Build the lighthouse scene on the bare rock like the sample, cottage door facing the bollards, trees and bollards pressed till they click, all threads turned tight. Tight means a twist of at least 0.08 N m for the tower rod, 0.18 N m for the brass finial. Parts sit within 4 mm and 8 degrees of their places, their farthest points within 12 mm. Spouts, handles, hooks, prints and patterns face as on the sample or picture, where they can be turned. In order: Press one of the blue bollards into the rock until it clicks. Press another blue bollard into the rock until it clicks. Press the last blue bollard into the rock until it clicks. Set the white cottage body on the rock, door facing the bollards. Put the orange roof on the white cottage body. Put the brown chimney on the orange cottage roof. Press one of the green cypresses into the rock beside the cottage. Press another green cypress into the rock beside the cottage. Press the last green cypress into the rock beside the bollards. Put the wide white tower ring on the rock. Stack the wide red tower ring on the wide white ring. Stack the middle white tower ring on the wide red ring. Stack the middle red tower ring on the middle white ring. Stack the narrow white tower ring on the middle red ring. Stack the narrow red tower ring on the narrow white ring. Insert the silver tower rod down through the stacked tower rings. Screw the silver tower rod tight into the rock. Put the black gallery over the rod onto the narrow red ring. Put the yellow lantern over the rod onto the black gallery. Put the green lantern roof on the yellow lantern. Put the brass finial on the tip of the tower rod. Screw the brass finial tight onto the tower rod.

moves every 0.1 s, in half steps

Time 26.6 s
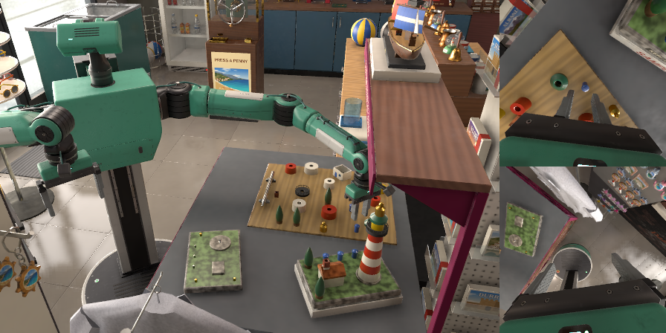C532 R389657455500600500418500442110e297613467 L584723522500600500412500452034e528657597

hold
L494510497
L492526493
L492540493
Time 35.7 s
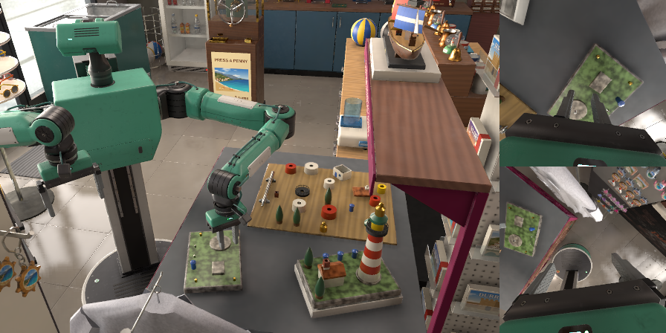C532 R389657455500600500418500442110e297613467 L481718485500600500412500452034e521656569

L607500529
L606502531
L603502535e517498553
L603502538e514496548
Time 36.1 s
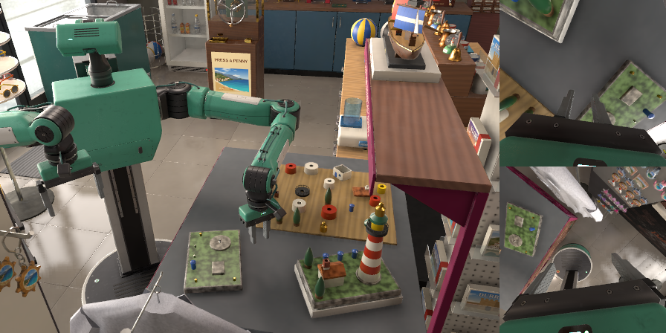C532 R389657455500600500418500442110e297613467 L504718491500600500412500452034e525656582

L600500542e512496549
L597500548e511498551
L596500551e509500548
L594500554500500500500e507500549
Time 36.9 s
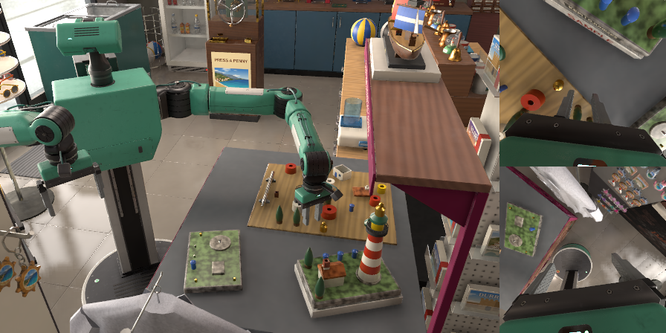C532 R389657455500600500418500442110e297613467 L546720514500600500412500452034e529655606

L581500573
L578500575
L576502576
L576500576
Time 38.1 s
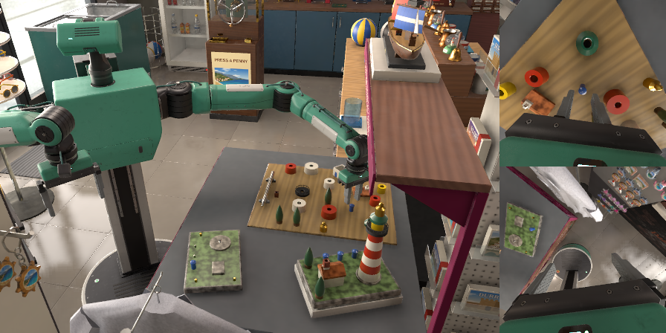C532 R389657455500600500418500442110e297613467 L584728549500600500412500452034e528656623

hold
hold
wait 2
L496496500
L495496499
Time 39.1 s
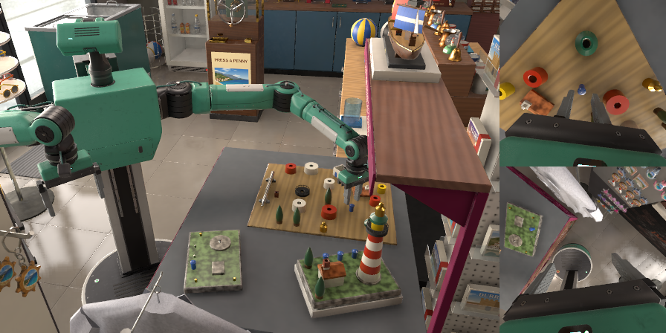C532 R389657455500600500418500442110e297613467 L584728549500600500412500452034e528656623

L502532499
L502538499
L499532498
L498518501
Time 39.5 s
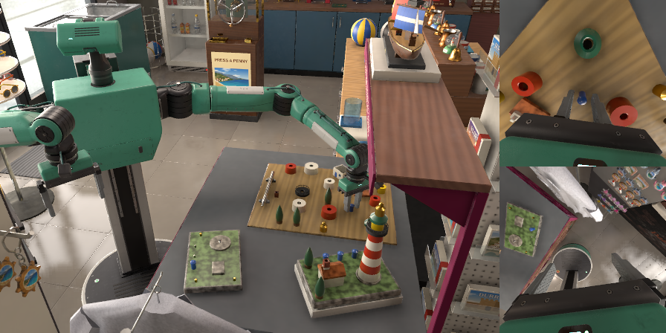C532 R389657455500600500418500442110e297613467 L585736549500600500412500452034e528658621

hold
hold
L497496502500500500466
hold
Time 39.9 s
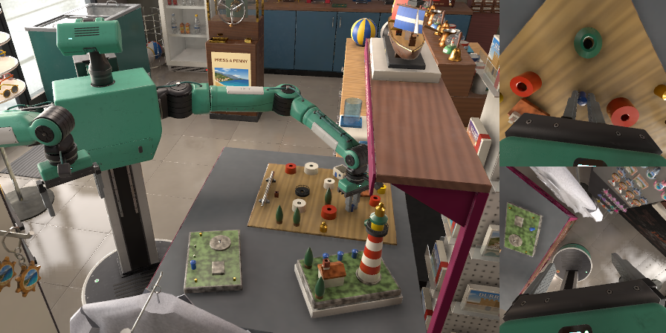C532 R389657455500600500418500442110e297613467 L585736549500600500412500452016e528658621

hold
hold
L498494501
L498476501
L495454499
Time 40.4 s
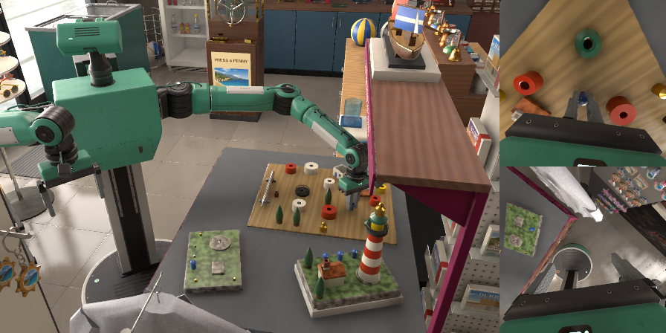C532 R389657455500600500418500442110e297613467 L585733549500600500412500452016e528658621

L483438491
L467436480
L446456458
L426480439e502492483
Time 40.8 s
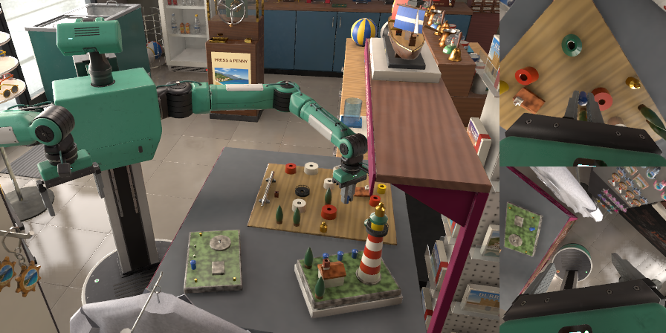C532 R389657455500600500418500442110e297613467 L576723542500600500412500452016e528655623

L414494432
L414494432
L415494433
L415494433
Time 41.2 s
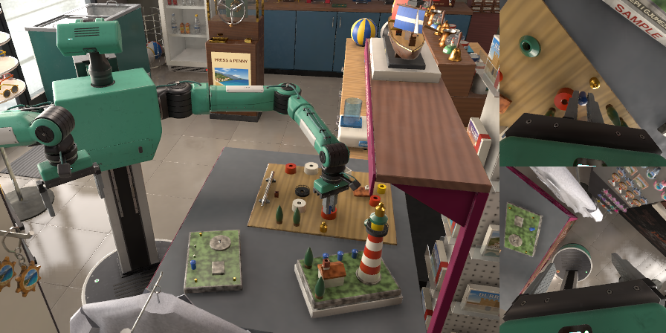C532 R389657455500600500418500442110e297613467 L558722527500600500412500452016e529655617

L415496436
L411496438e502498451
L409496439e500496452
L409494442e499500445
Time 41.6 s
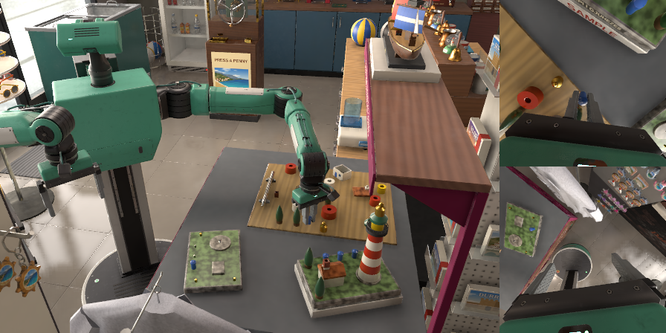C532 R389657455500600500418500442110e297613467 L540722513500600500412500452016e529655608

L406496448500500500500e497504451
L403494452e496502449
L401496456
L400494458
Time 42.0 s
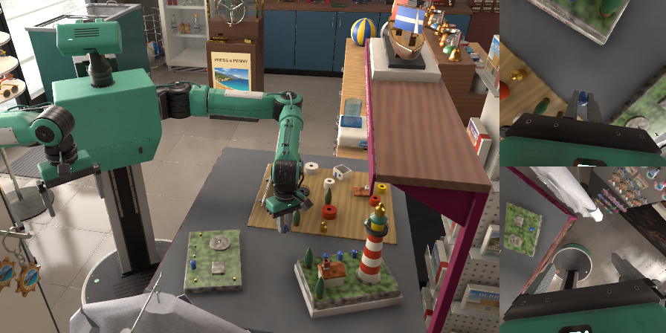C532 R389657455500600500418500442110e297613467 L519722503500600500412500452016e528656597

L398494464
L396496468
L396496472e487502441
L395496478e486500443
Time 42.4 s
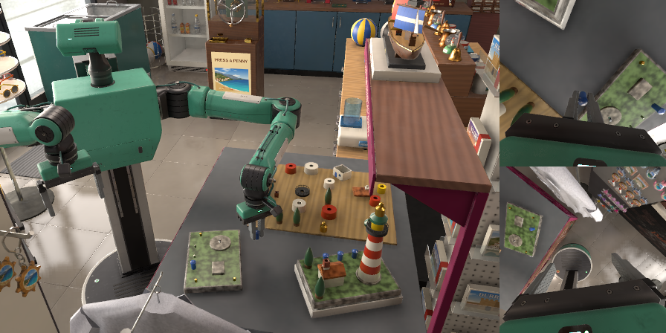C532 R389657455500600500418500442110e297613467 L497721496500600500412500452016e526657586

L394496480e484502444
L393498483e480502438
L393496483
L393496486
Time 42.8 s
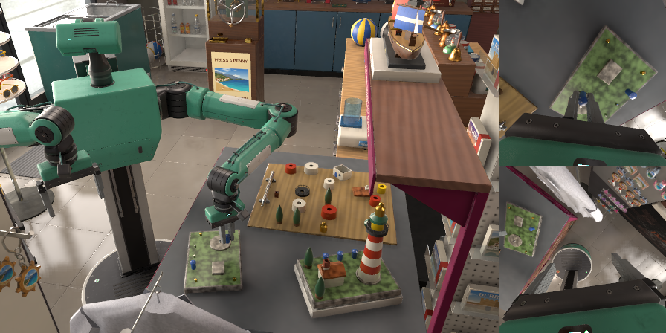C532 R389657455500600500418500442110e297613467 L474721492500600500412500452016e522657574

L394494485
L397498486
L414504487
L435514491e473504453
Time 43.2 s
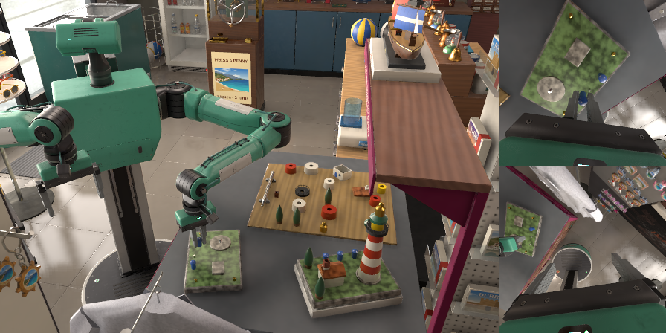C532 R389657455500600500418500442110e297613467 L454721489500600500412500452016e516659560

L461526497e480512470
L483532498e489518485
L496522500
hold
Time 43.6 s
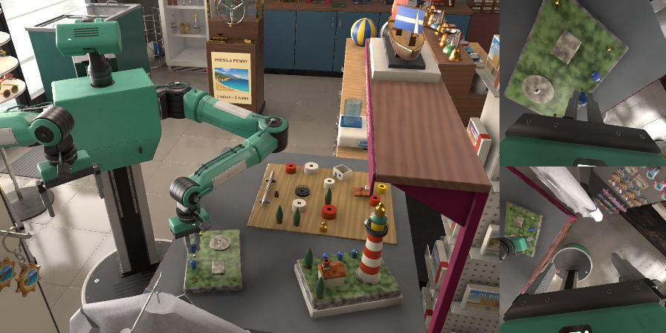C532 R389657455500600500418500442110e297613467 L450727488500600500412500452016e514661557

L499498503
L499498503499500498500
hold
hold
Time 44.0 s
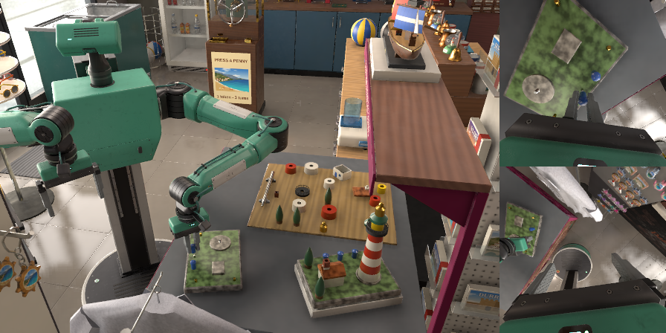C532 R389657455500600500418500442110e297613467 L450727488500600500412500452016e513661557

hold
hold
L501498502
L502500503
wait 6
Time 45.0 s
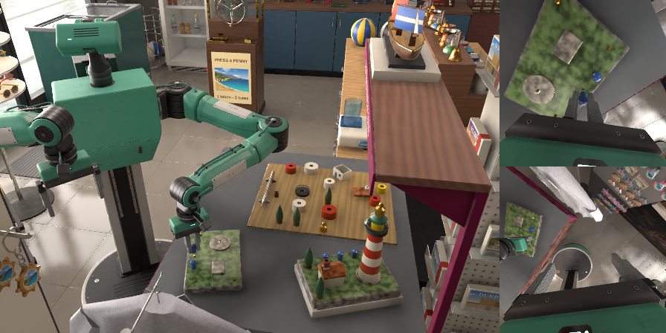C532 R389657455500600500418500442110e297613467 L450727488500600500412500452016e514661557

L500508500
L500520500
L498524501
L498522501
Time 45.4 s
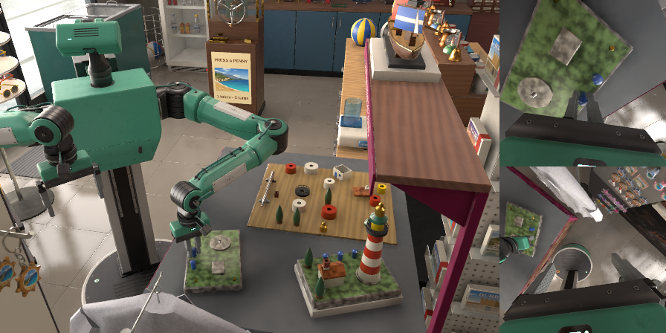C532 R389657455500600500418500442110e297613467 L450731488500600500412500452016e513663557

L499522503
L501522502
L501526502
L501534502501500502500
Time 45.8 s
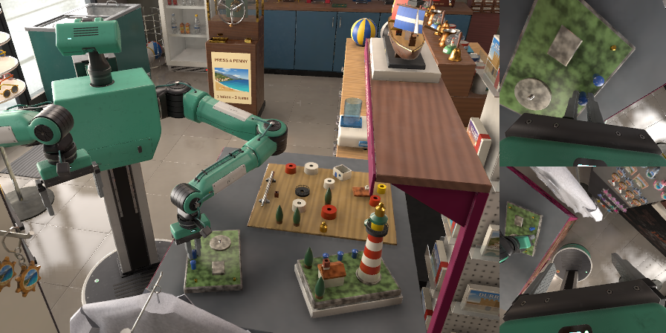C532 R389657455500600500418500442110e297613467 L450733488500600499412500452016e513664557

L501534502
hold
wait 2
L499524503
L499514503
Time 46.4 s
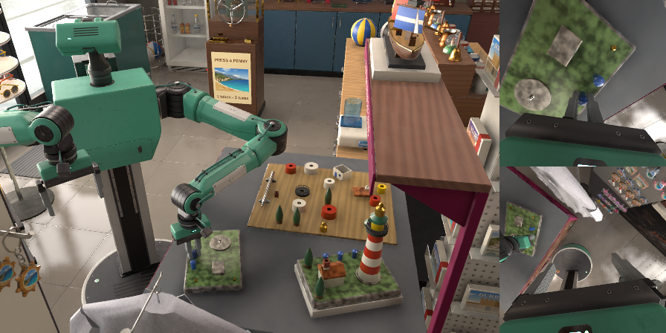C532 R389657455500600500418500442110e298613467 L450733488500600499412500452016e513665557

L499504503
L499496503
L498494501
hold
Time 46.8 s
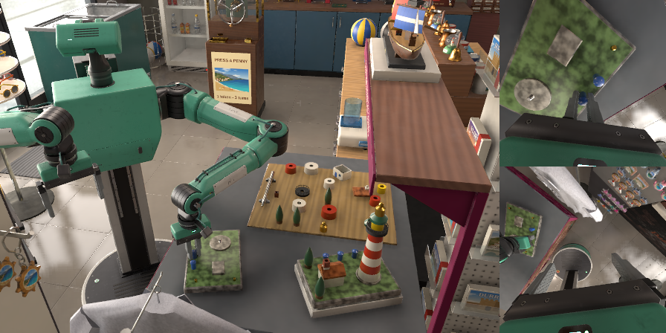C532 R389657454500600500418500442110e297613467 L450733488500600500412500452016e513665557

hold
hold
L498494501500500500514
hold
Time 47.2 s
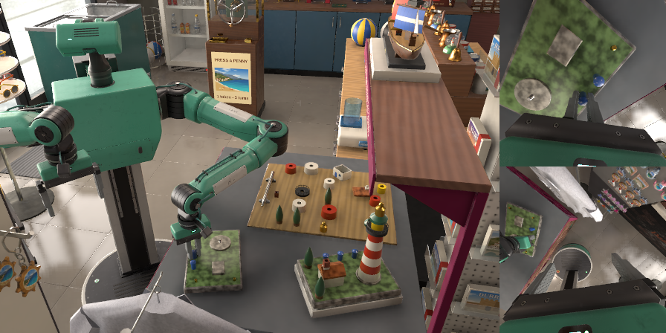C532 R389657455500600500418500442110e297613467 L450732488500600500412500452025e513664557

hold
hold
L501496502
L499478503
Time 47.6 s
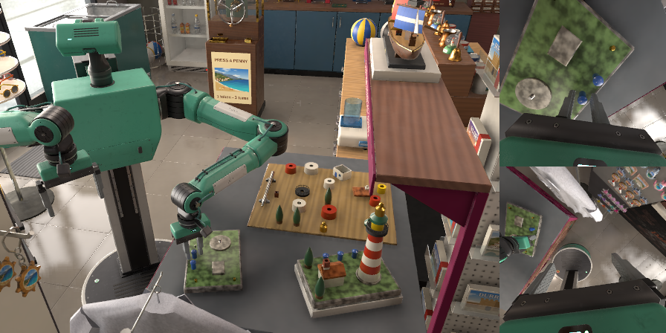C532 R389657455500600500418500442110e297613467 L450731488500600500412500452030e513664557

L500454504e501476497
L506432506e507462505
L516420512500498500500
L538426526501494497500
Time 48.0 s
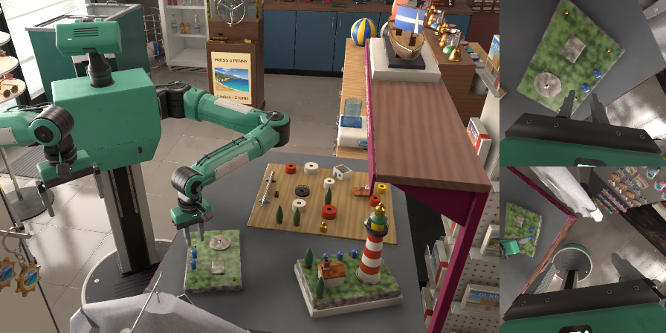C532 R389657455500600500418500442110e297613467 L453717490500600500413500451030e515657559

L560444539501490497504
L580468551500488496500
L591488558500486496500
L594500559498486497500e535492593
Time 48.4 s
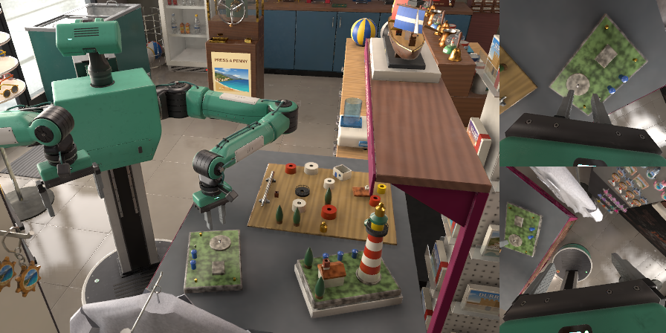C532 R389657455500600500418500442110e297613467 L471711501503600499418502443034e523654574

L591502558498486497500
L591502558500486496500
L593500557500486496500
L594502559500486496500
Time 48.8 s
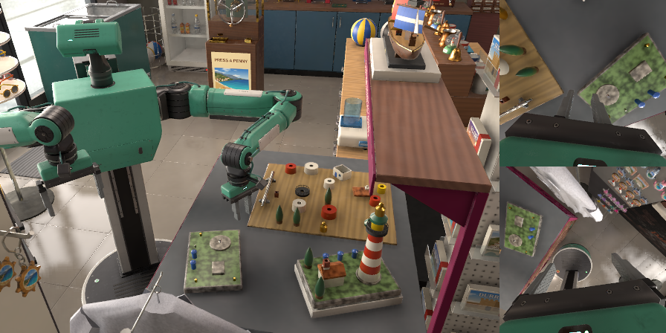C532 R389657455500600500418500442110e297613467 L491712513506600499424503435034e528653596

L594502559500486496500e507496584
L593500557499486494500e503492581
L591500558497486495500
L591502558498486497500
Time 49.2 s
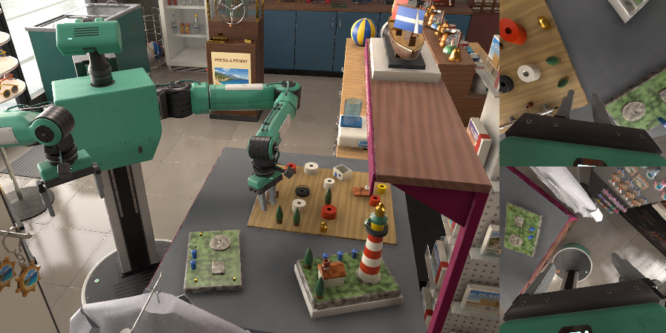C532 R389657455500600500418500442110e297613467 L512712525509600498432505427034e529652615

L593500557498486497500
L593500557499488494500
L591500558499486494500
L590500556497486495500
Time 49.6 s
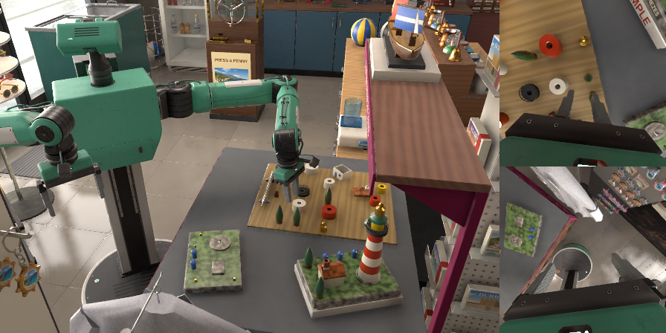C532 R389657455500600500418500442110e297613467 L533713537512599498440506420034e527653631

L590500556497486495500
L593500557497486495500
L593500557498486497500
L591500558498486497500
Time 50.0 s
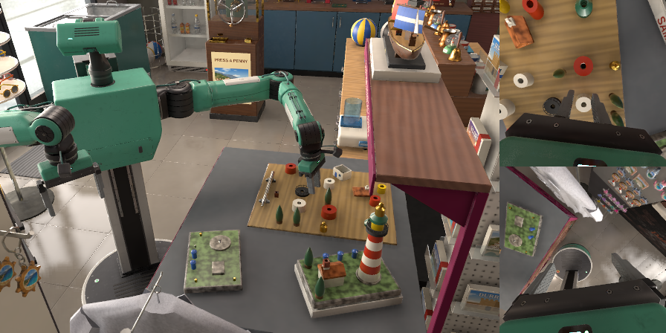C532 R389657455500600500418500442110e297613467 L553714550515599497448506415034e524652642

L591500558497486495500
L593500557497486495500
L592498555497488495500
L590500556497488495500
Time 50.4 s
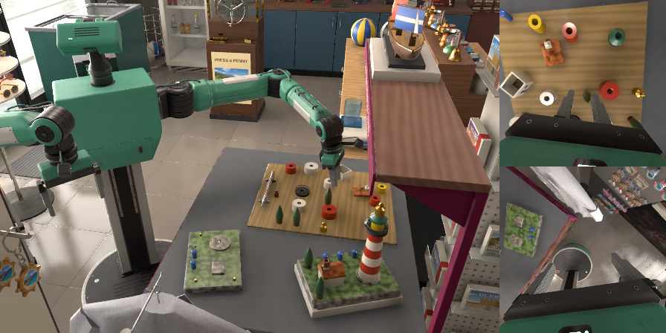C532 R389657455500600500418500442110e297613467 L574714562518598497457505410034e522652647

L590500556497486495500
L593500557497486495500
L591498558497486495500
L591498558495486496500
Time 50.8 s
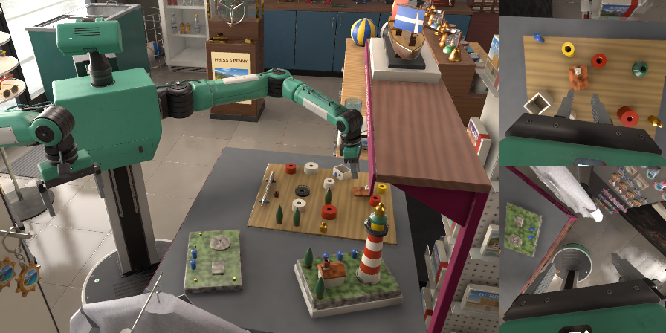C532 R389657455500600500418500442110e297613467 L594715574521598497467504406034e521652648

L592498555494486494500
L592500555496486493500
L592500555497486495500
Re504500500 L592500555497488495500e518502451
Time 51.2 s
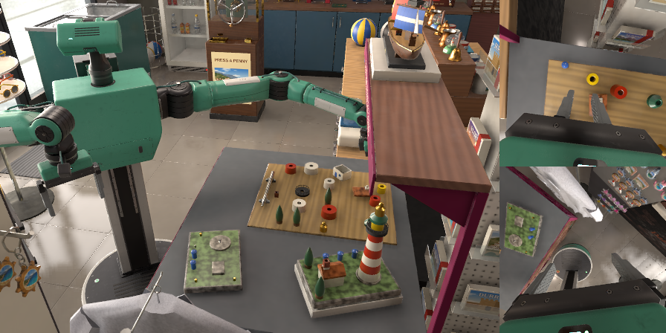C532 R389657455500600500418500442110e297613467 L615716587524597496477501403034e523653643

L587506551495488496500
L572520541497490495500
L550542531498492497500
L526548517
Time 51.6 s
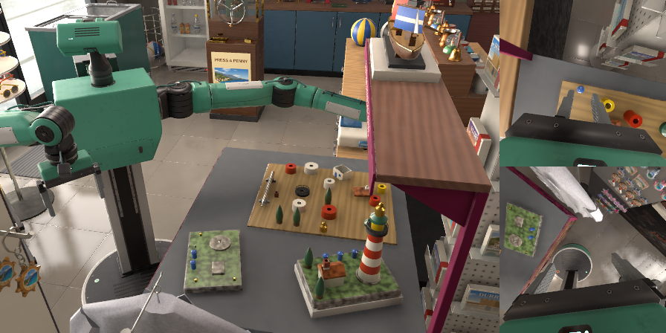C532 R389657455500600500418500442110e297613467 L629722595526596495484500401034e527654631

L508542507
L498524501
hold
hold
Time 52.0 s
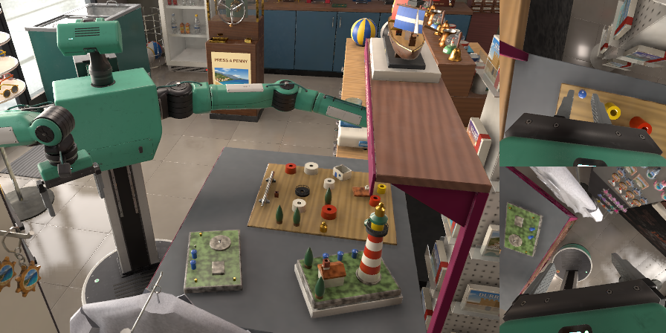C532 R389657455500600500418500442110e297613467 L629727595527596495484500401034e527657628

hold
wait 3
L496496500
L495494499
hold
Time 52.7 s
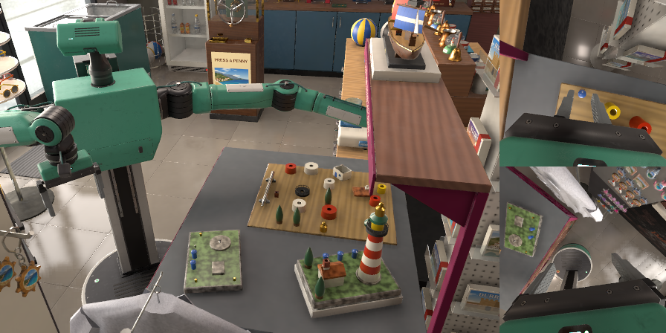C532 R389657455500600500418500442110e297613467 L629727595527596495484500401034e527657628

L496496500
hold
hold
L500514500
L503532501
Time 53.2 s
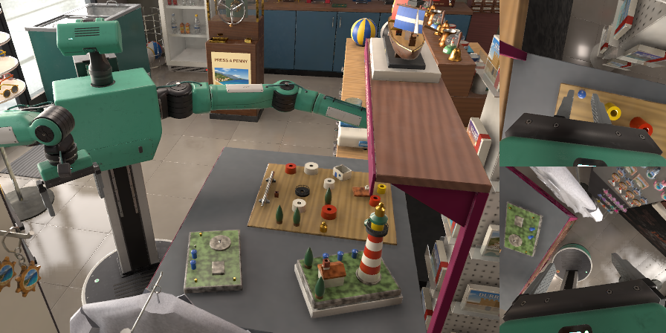C532 R389657455500600500418500442110e297613467 L630729595527596495484500401034e527657627

L503538501
L500532500
L497516502
hold
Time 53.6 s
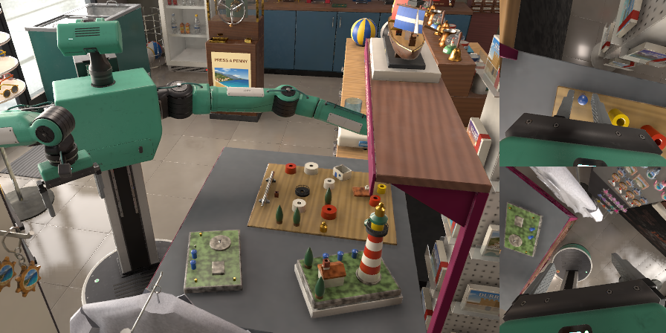C532 R389657455500600500418500442110e297613467 L630736595527596495484500401034e528660624

L496496500
L497496499500498500466
hold
hold
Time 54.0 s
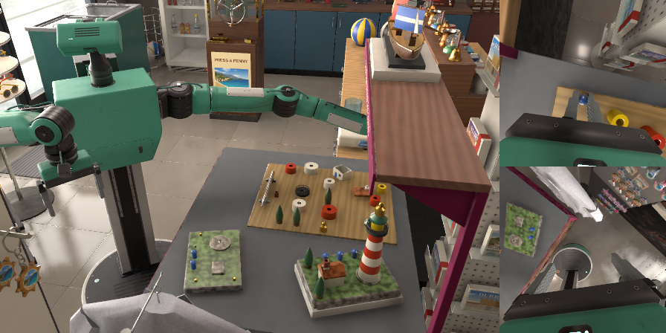C532 R389657455500600500418500442110e297613467 L630735595527596496484500401016e528661623

hold
L497492502
L497474502
L493452500
